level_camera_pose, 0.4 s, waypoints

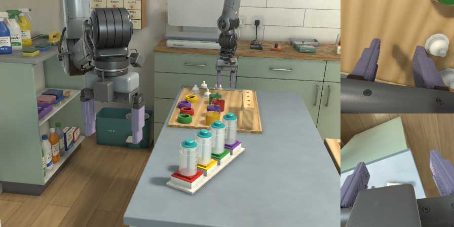R -108 324 764, 0 100 0, -95 0 32, 94. L 266 534 1849, 0 100 0, -100 0 4, 50. Base. Camera 605, 1 35 94, 100 -2 0
R473581441500600500405500532094 L566633712500600500400500504050 B500500500

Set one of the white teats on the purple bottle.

L567633712500600500400500504050 B493508500
